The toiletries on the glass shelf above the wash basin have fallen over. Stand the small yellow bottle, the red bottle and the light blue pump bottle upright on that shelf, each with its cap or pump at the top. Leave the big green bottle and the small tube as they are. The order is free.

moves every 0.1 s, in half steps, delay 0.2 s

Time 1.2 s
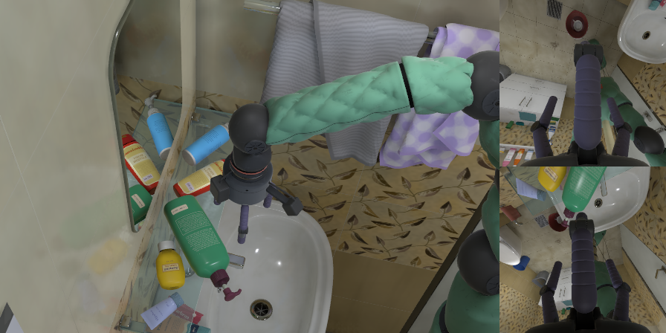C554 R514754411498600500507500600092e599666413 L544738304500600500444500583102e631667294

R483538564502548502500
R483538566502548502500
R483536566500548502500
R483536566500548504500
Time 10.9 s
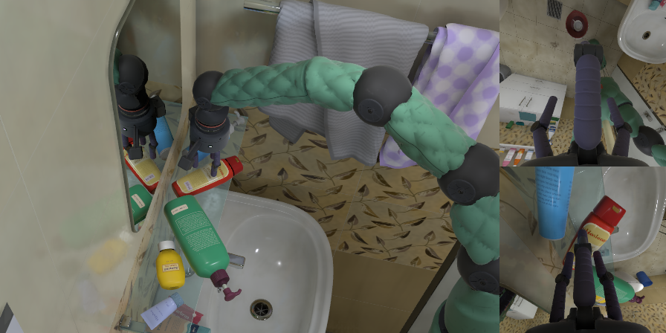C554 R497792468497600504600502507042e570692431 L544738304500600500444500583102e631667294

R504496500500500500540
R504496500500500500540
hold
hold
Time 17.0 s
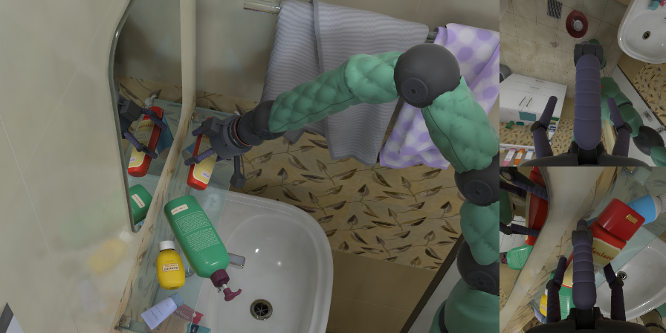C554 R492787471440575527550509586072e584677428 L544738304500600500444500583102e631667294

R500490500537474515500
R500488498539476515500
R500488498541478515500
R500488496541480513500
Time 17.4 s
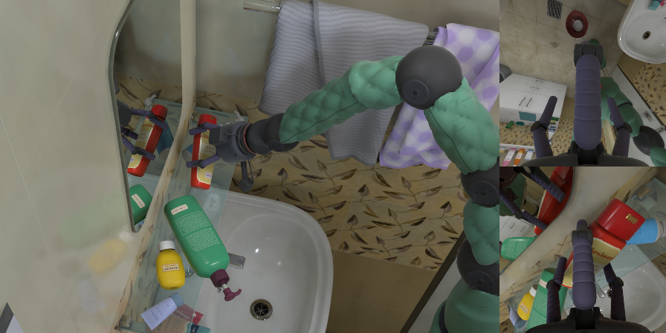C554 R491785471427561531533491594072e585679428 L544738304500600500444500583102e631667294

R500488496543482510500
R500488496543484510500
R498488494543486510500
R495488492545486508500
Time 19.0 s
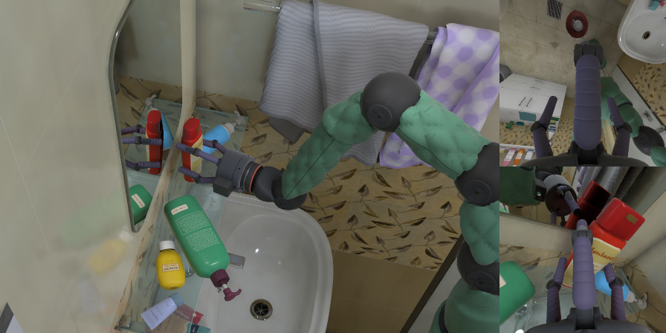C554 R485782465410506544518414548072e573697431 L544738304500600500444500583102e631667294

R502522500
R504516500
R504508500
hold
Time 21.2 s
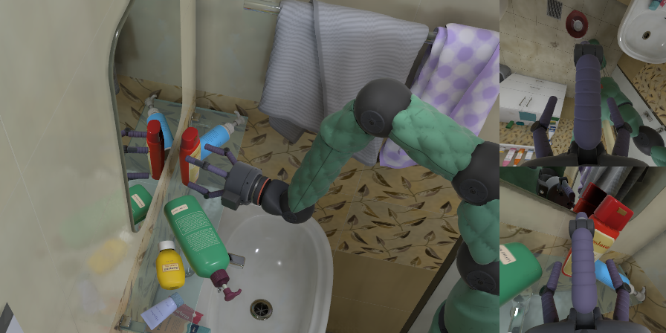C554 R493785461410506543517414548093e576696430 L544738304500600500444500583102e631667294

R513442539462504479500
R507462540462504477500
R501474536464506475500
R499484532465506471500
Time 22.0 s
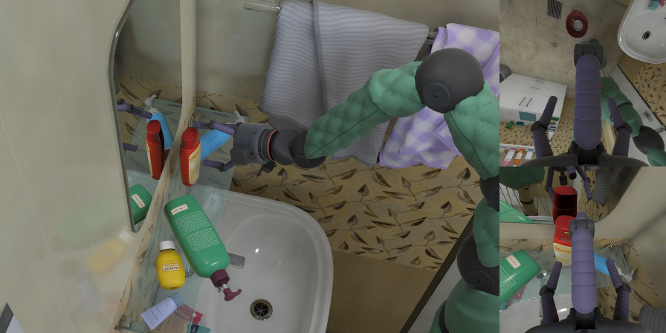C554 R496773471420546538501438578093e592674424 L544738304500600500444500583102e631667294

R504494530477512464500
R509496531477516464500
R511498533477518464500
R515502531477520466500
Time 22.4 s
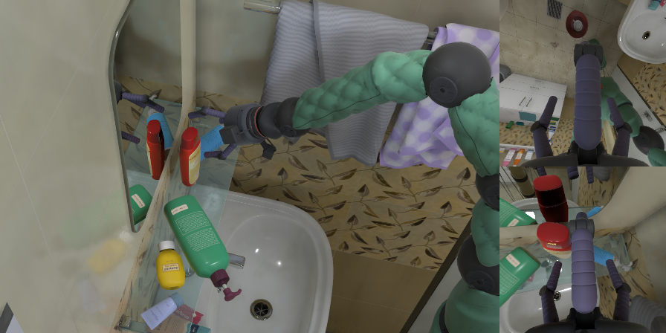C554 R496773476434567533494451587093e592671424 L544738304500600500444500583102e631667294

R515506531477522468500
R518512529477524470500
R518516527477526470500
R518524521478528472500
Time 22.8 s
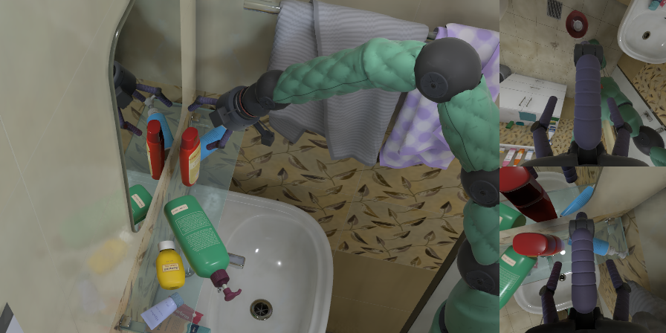C554 R498774482456585529498467594093e587673427 L544738304500600500444500583102e631667294

R516530519476528474500
R513538515476528476500
R511544513476528478500
R507546509478526482500
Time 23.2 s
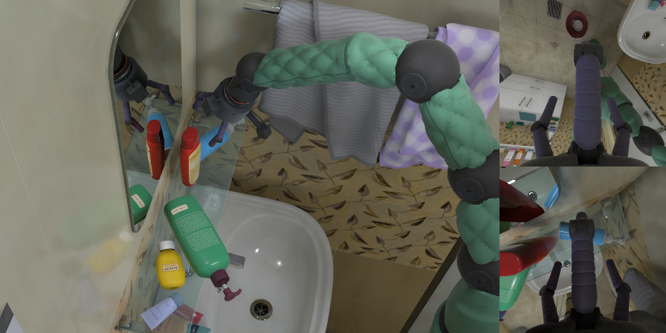C554 R500780486475594521509480598093e580679431 L544738304500600500444500583102e631667294

R506546505481524486500
R504532504487516491500
hold
hold
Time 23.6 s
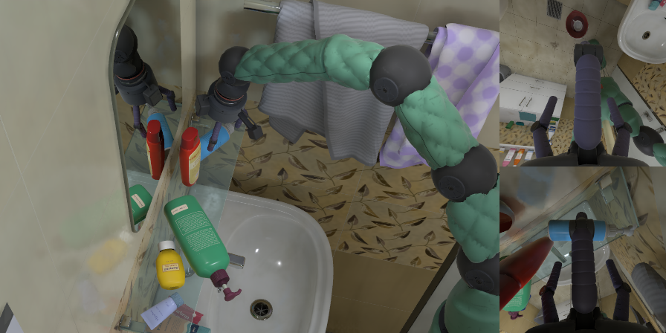C554 R500787487486598513521490597093e574687436 L544738304500600500444500583102e632667293

hold
hold
hold
hold
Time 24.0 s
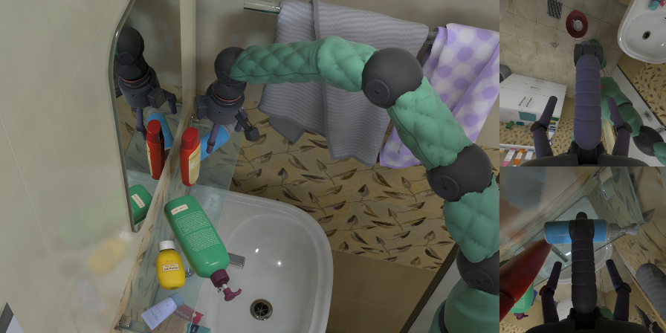C554 R500788487487598512523491597093e573688436 L544738304500600500444500583102e632667293

hold
R502498500
hold
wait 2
R500520502
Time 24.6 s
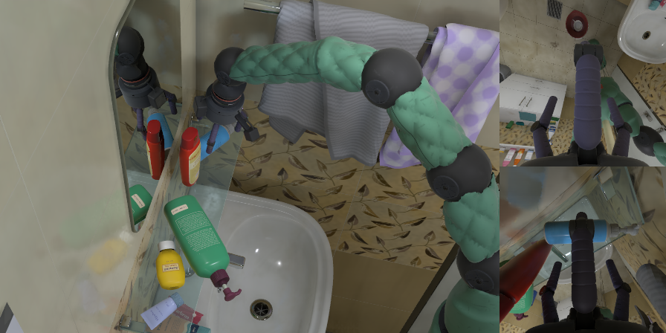C554 R500789487487598512523491597093e573688436 L544738304500600500444500583102e631667293

R498544504
R497560506
R495558506
R497548506
R498538504
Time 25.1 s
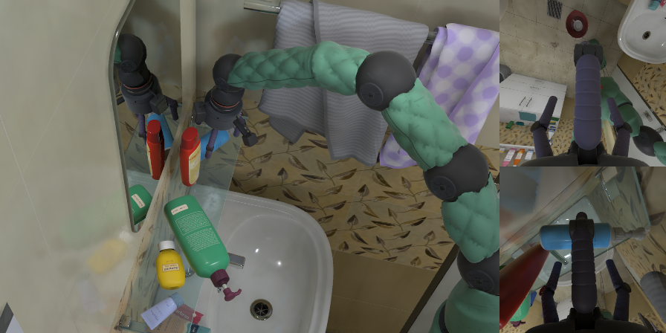C554 R499798488488599512523491597093e570693439 L544738304500600500444500583102e631667294

R502522502
hold
hold
hold
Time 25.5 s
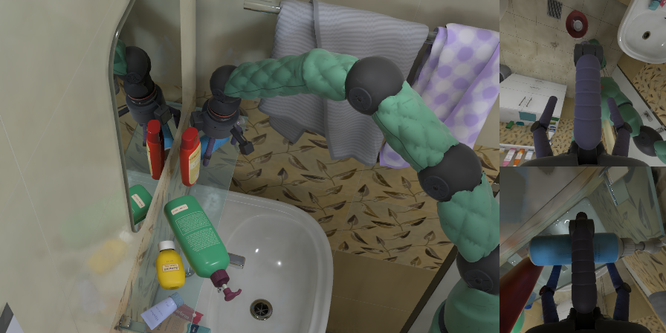C554 R498803489487598512523491597093e568696440 L544738304500600500444500583102e632667293

R504496500500500500460
R504496500500500500460
R504496500500500500460
hold
R504496498500500500460
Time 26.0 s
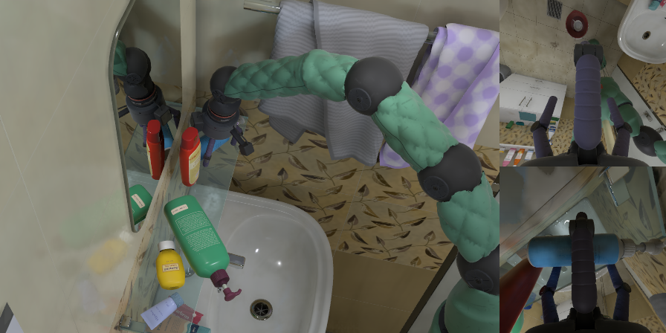C554 R498803489487598512523491597077e568696440 L544738304500600500444500583102e631667293

R502496498500500500460
R502496498500500500490
R502496500498500500490
R504490500498500500490
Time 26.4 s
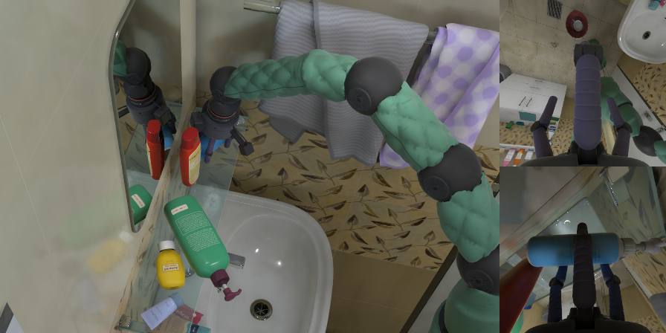C554 R498803489488598512523491597062e568696440 L544738304500600500444500583102e632667293

R504482500
R504468502
R504454502
R504446502
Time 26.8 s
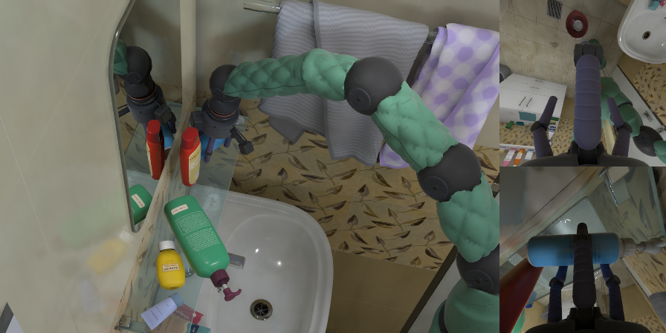C554 R498801489488599511523492597062e569696440 L544738304500600500444500583102e632667293

R504438504
R504446504
hold
R504484500
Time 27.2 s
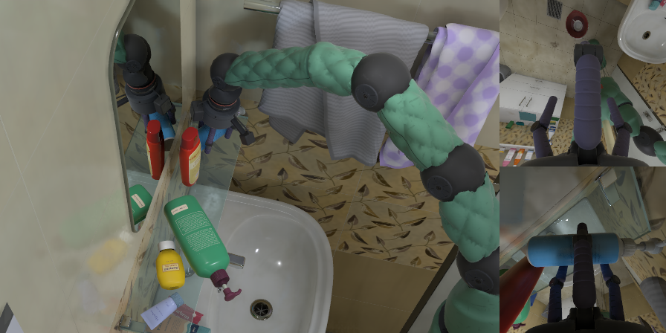C554 R498792490488599511523492597062e571692438 L544738304500600500444500583102e632667293

hold
hold
hold
hold
R506494498
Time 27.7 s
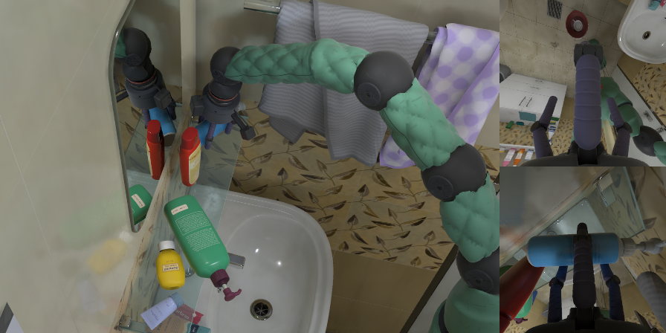C554 R498791490488599511523492597062e571691438 L544738304500600500444500583102e632667293

hold
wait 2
R512466499506500500500
R520434500512498497500
R526398500518494499500
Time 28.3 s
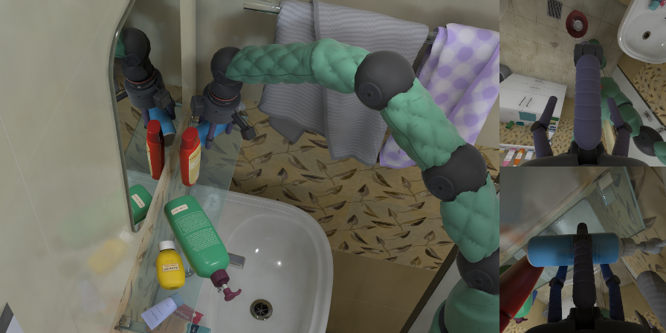C554 R499791490488599511523492597062e572691438 L544738304500600500444500583102e632667293

R530380494518492502500
R521370484519486510500
R510372475515480517500
R497390464512474523500
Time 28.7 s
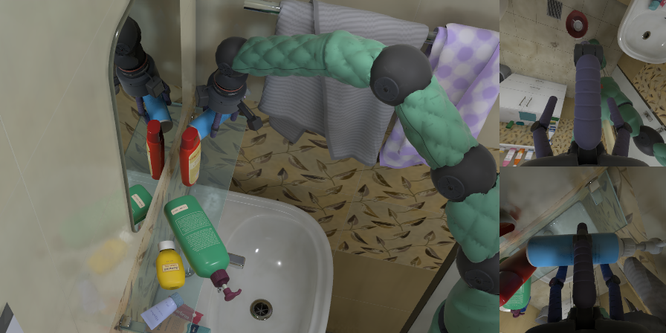C554 R502775489487597521520482596062e580679431 L544738304500600500444500583102e632667293

R488414457508470527500
R482438451506466530500
R480454451507466532500
R482466453511468531500
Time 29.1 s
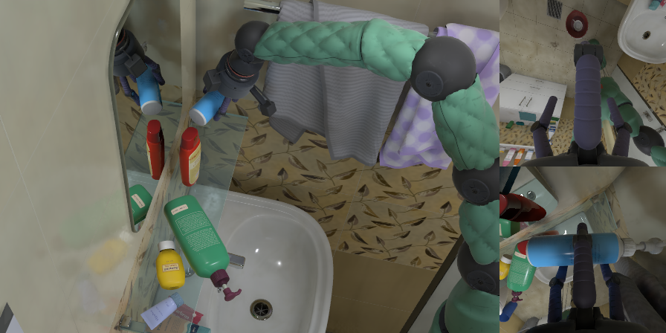C554 R501756482467591524505476597062e591669424 L544738304500600500444500583102e631667294

R486474457515470533500
R491482463521472530500
R497488468524474528500
R506494477532478523500
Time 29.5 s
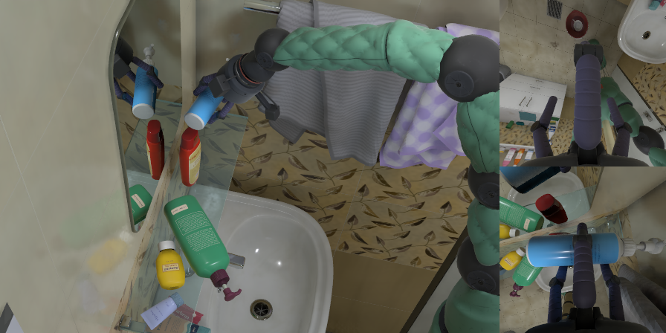C554 R497752475449583523493470595062e598665420 L544738304500600500444500583102e631667294

R515502487536482519500
R522508494541486513500
R526514498543488508500
R530518500546490502500
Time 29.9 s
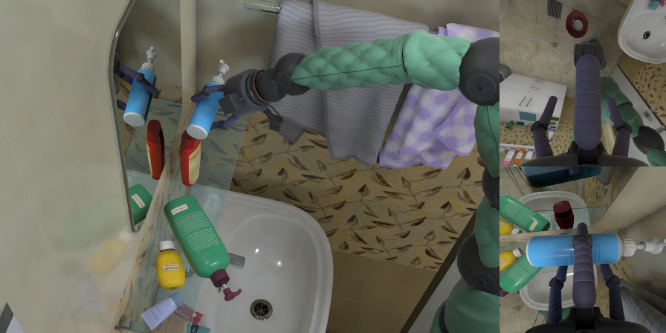C554 R498752471435570530487451586062e603663417 L544738304500600500444500583102e631667294

R532522501546492498500
R535524505546496492500
R534526503545496490500
R530526503545496488500
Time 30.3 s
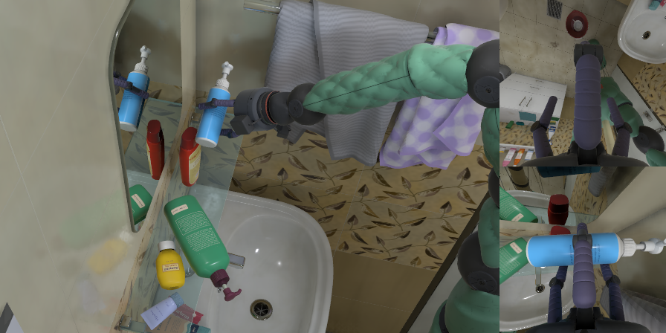C554 R502756471432559543482429569062e604663416 L544738304500600500444500583102e631667294

R526528502545496486500
R522530504543496484500
R518530504543496484500
R514532505543496484500
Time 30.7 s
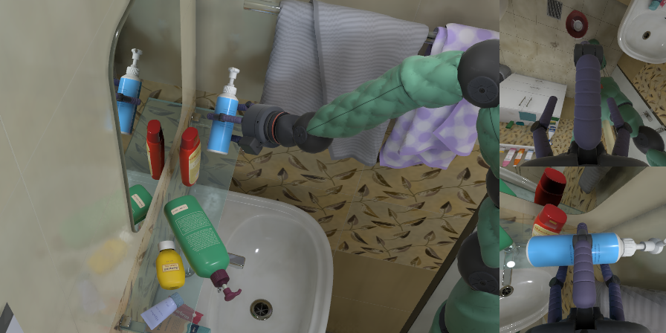C554 R506762472435550557475415547062e600665418 L544738304500600500444500583102e631667294

R511532507545498484500
R505536510545500484500
R501536514545502486500
R496538520545504486500
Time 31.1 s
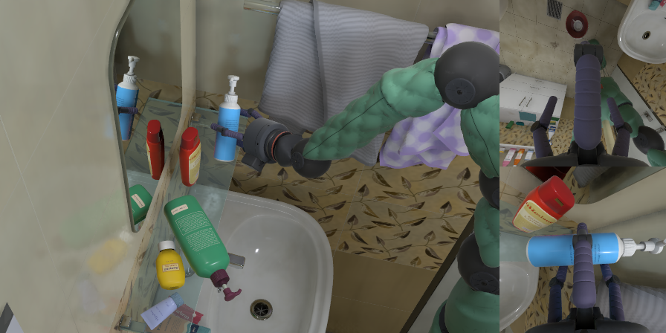C554 R508769474439539569464409520062e591671421 L544738304500600500444500583102e631667294

R492538527545506488500
R491540533544510492500
R491538537544514496500
R493536541540516499500
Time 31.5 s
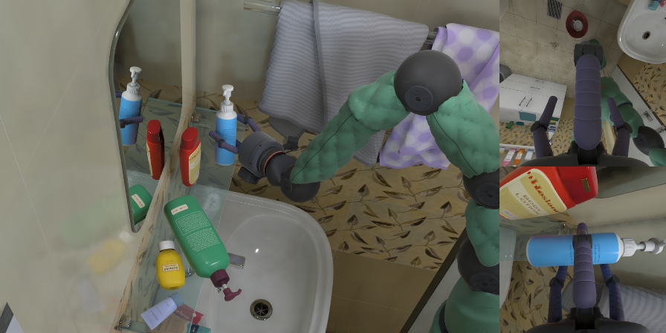C554 R507775477443526578457410499062e578682426 L544738304500600500444500583102e631667294

R497534540536516501500
R501530536528514504500
R504528528522512504500
R505526518514508503500
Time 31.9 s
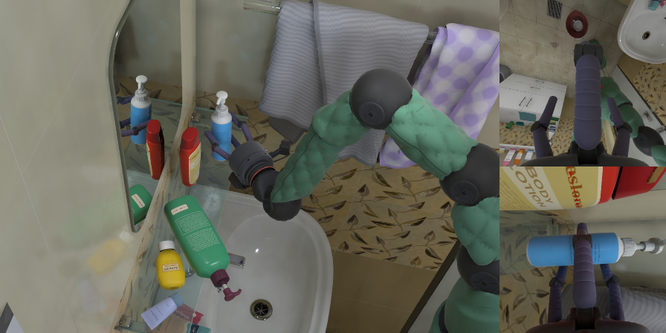C554 R505782485451507587455412482062e566698430 L544738304500600500444500583102e631667294

R505528508
R504524502
R504518500
R504508500
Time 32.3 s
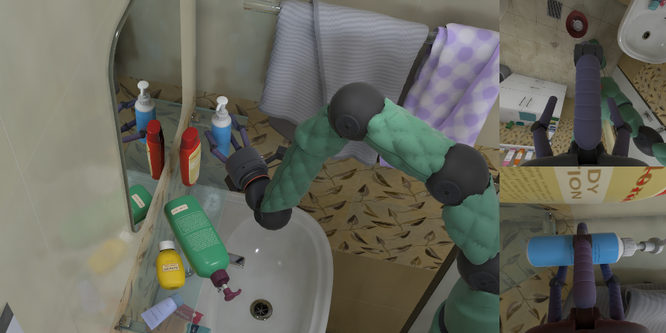C554 R505788488455499589455414477062e561706432 L544738304500600500444500583102e632667294

hold
hold
hold
R504502498498500500514
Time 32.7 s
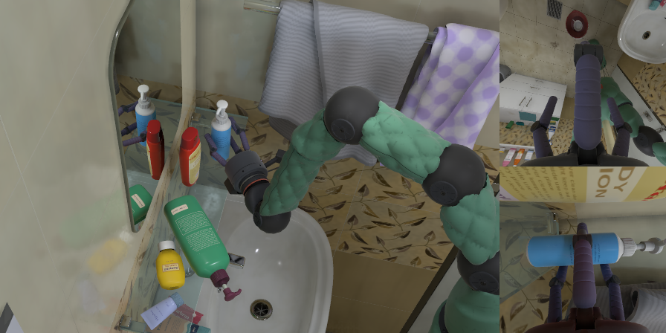C554 R505790488455499589456413476062e561707433 L544738304500600500444500583102e631667294

hold
hold
hold
hold
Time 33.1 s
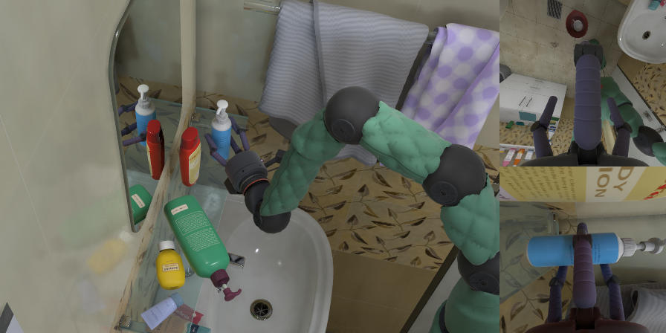C554 R505790488455499589456413477065e561707433 L544738304500600500444500583102e631667294

hold
R506494498
R513494483
R521496466
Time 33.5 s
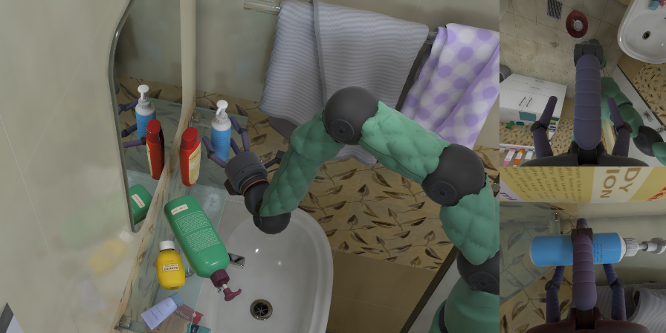C554 R505790488455500589456413477076e561707432 L544738304500600500444500583102e631667294

R530496447498498498500
R535496437496496498500e497482482
R525496444486488495500
R511498459477480492500
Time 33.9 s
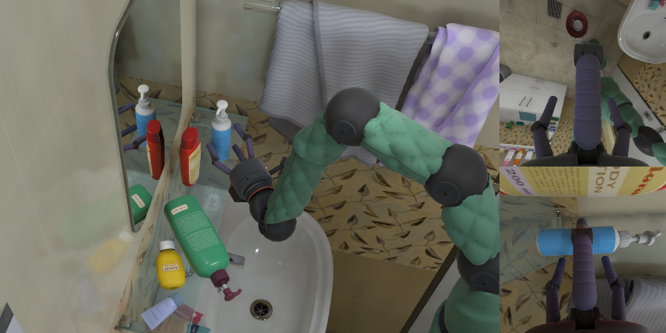C554 R509790480454501589455413478076e561705430 L544738304500600500444500583102e631667294

R496498472471474490500
R492498477469472489500
R490496475467470489500
R488494471467470489500
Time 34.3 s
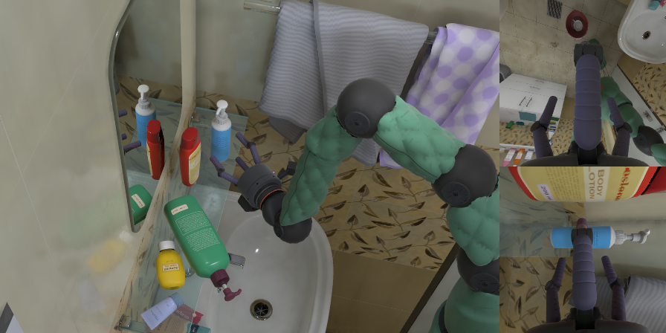C554 R509791474443517580453413485076e567696429 L544738304500600500444500583102e631667294

R487490465467470489500
R487490463467470489500
R485486461467470489500
R484486457467470489500
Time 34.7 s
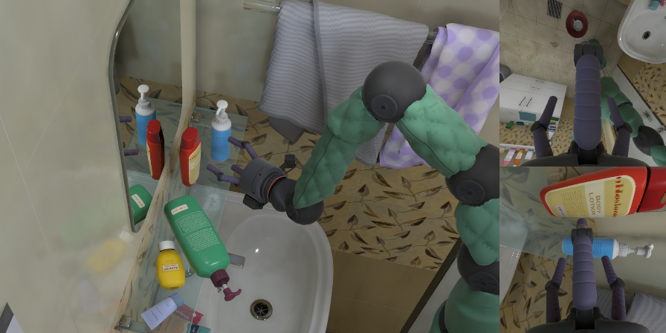C554 R506790468432535564450414493076e576685428 L544738304500600500444500583102e631667294

R484484455467470487500
R484484451467472485500
R484482447468474481500
R481484443468474479500
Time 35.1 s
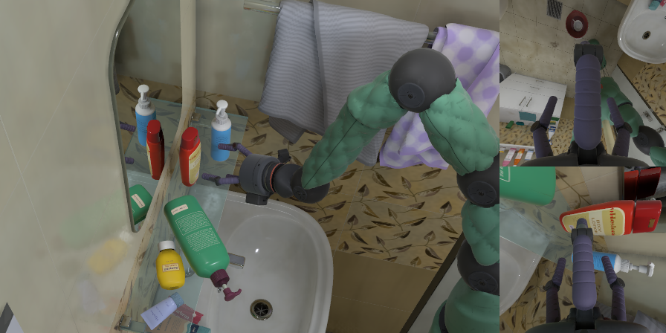C554 R503788461425551543444417501076e584677426 L544738304500600500444500583102e631667294

R481484437468476475500
R478484434470480472500
R478484426473486468500
R475486420477488466500
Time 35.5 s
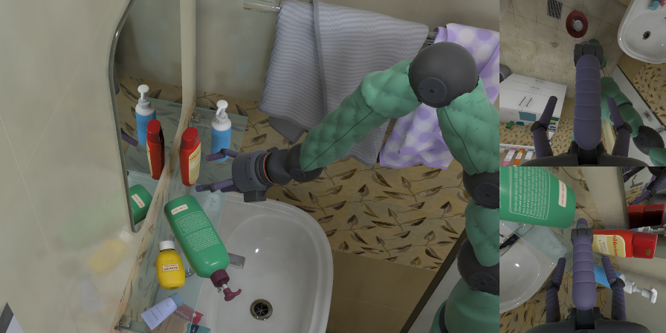C554 R498786449431570519431429508076e588671423 L544738304500600500444500583102e631667294

R480488425483492467500
R483492439490496473500
R486492449494500478500
R488494451498502480500
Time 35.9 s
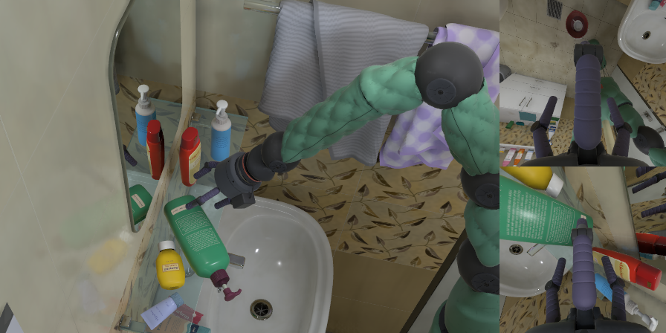C554 R494784438443582509419442511076e588670420 L544738304500600500444500583102e631667294

R485494439500504476500
R477494422503506468500
R470498408509510463500
R466500404515514463500
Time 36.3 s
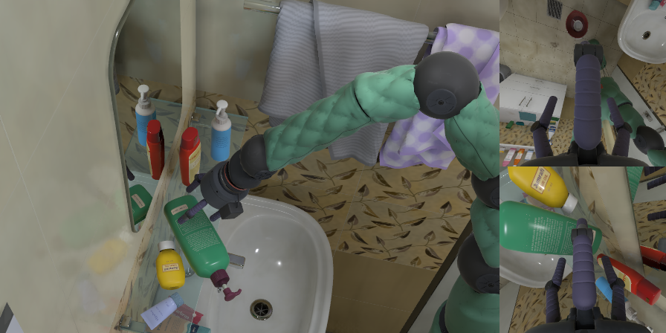C554 R490784426459590510410458513076e585673417 L545738304500600500444500583102e631667294

R468504406521518464500
R470508410523518468500
R477512418524518472500
R484514427520516476500
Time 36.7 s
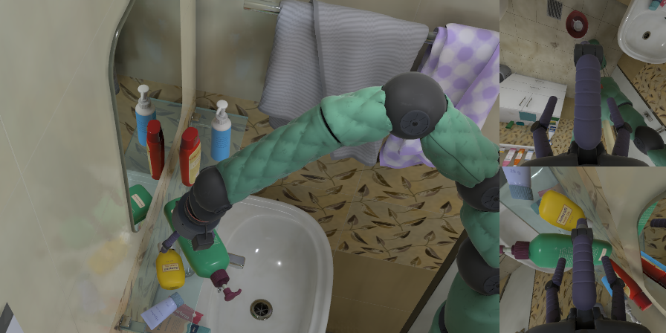C554 R485785412478595523405474518076e571679409 L544738304500600500444500583102e631667294

R492512447515512485500
hold
R503500490502502498500
hold
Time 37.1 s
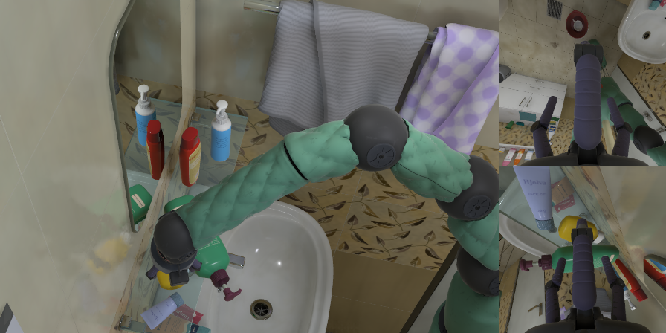C554 R482788401491594533404483523076e561686402 L544738304500600500444500583102e632667294

hold
hold
hold
R502496500
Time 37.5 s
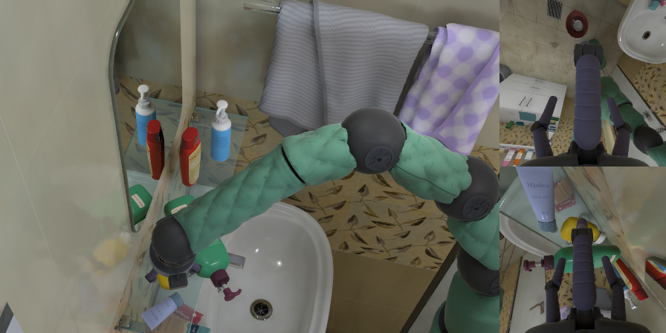C554 R482788401491594533404483523076e561686401 L544738304500600500444500583102e632667294

R502496502
R502496502
hold
R502498500
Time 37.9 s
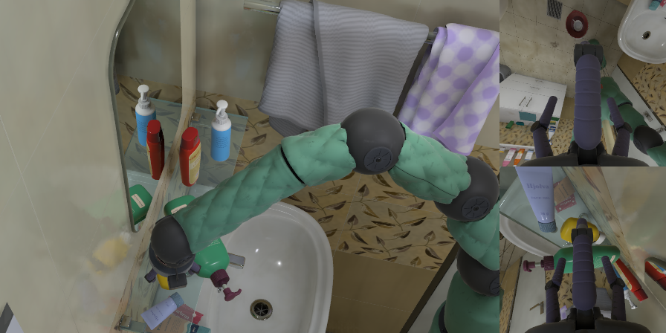C554 R482788402491594533404483523076e561686402 L544738304500600500444500583102e632667294

hold
hold
hold
R503518508
R501542516500502500500
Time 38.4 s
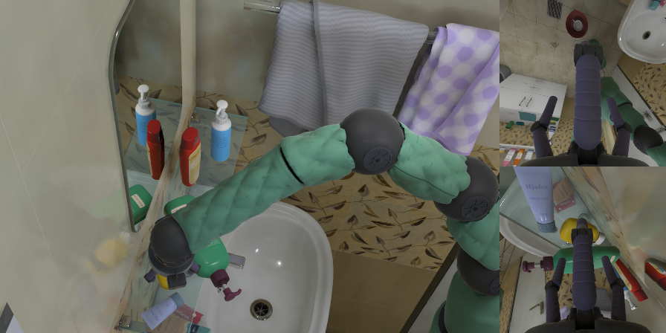C554 R482788402491594533404483523076e561686402 L544738304500600500444500583102e632667294

R500558520
R498556520
R499546516
R501536514
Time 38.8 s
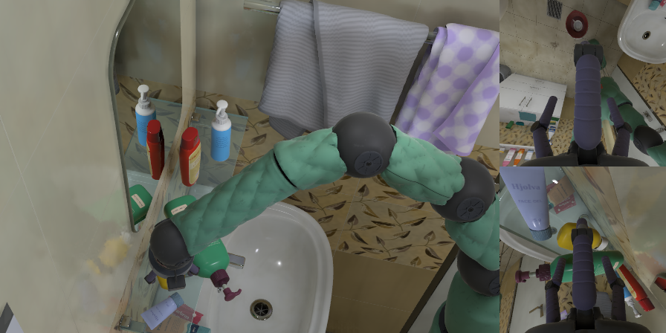C554 R481797405492594533404483524076e557691402 L544738304500600500444500583102e631667294

R503520508
hold
hold
hold
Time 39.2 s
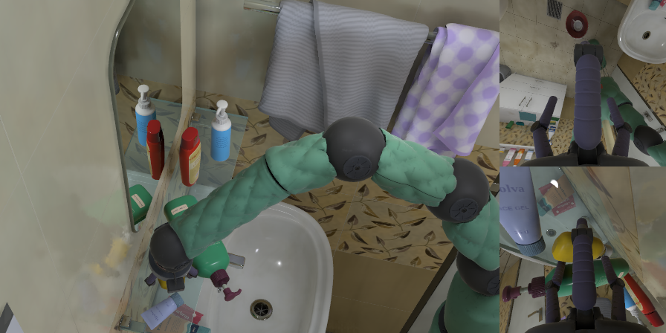C554 R481802406492594533404483524076e556693403 L544738304500600500444500583102e632667294

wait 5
R504494498500500500460
R504494498500500500460
R504496500500500500460
R504496500
R504498500500500500460
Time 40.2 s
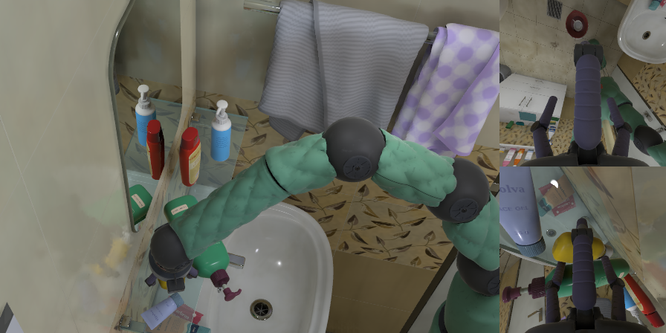C554 R481802406492594533404483524067e556693403 L544738304500600500444500583102e632667294

R506498500500500500490
R504494500500500500490
R504484500500500500490
R502470498
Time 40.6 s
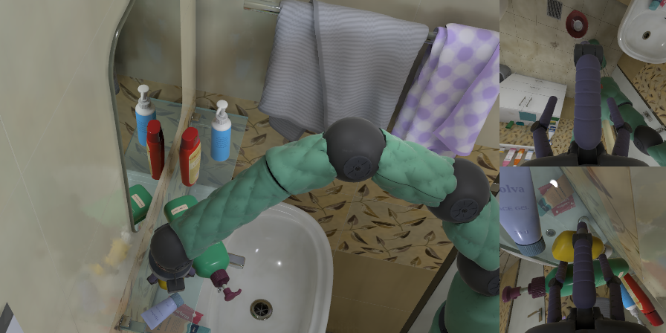C554 R481802406492594533404483524064e556693403 L544738304500600500444500583102e632667294

R500456498
R500446496
R500440496
R502448496
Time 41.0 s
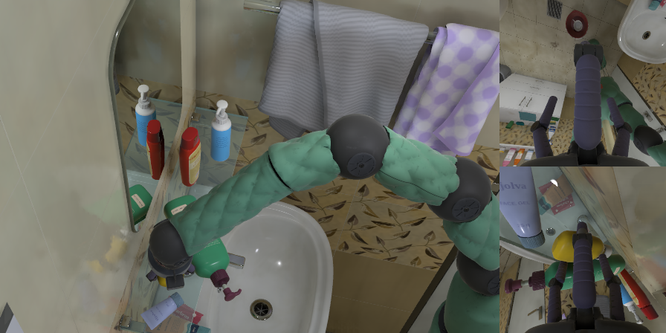C554 R480796406492594533404483524064e557691403 L544738304500600500444500583102e632667294

R502468498
hold
hold
hold
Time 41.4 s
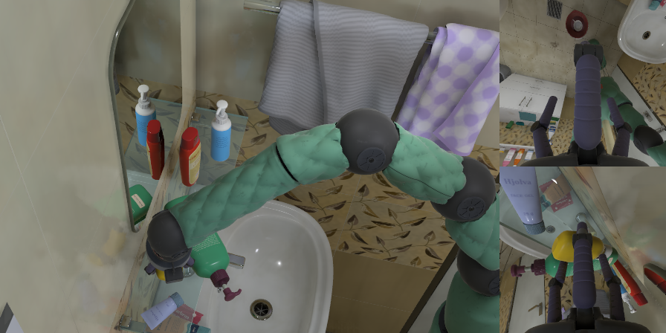C554 R480790406492594533404483524064e559688403 L544738304500600500444500583102e632667294

R504494500
hold
hold
R509486511497492506500
R516478525493482511500
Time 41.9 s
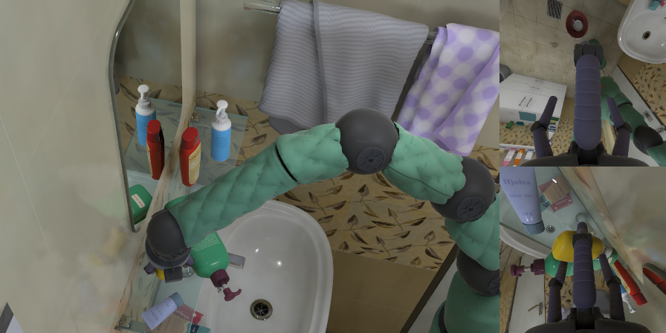C554 R480790406492594533404483524064e559688403 L544738304500600500444500583102e632667294

R524470542487472517500
R528468550486468521500
R529470554486464523500
R527476554488464525500
